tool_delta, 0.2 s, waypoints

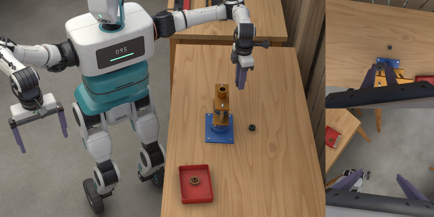R -404 1108 983, 0 100 0, -89 0 -45, 128. L 290 1275 1429, 0 100 -1, 19 -1 -98, 29. Camera 2301, -2 70 71, 100 2 0

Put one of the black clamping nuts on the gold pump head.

R500500500500500500500 L480497478501500482490
